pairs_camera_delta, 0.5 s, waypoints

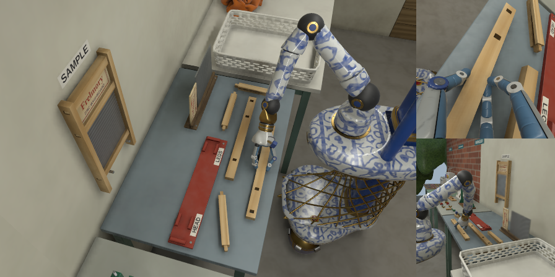R 206 110 1504, -16 96 22, -96 -21 17, 24, tips 0 -39 149, 8 7 147, -7 7 147. Base. Camera 1291, -1 -60 -80

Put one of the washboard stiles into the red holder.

position x=+0 y=-7 z=-9 rotation rx=+0.1 ry=-0.1 rz=+0.1 grip=-16 thumb thumb_x=+0 thumb_y=+18 thumb_z=-4 index index_x=-6 index_y=-17 index_z=-8 middle middle_x=+4 middle_y=-16 middle_z=-6 | base forward=+0 left=+0 turn_left=+0.0
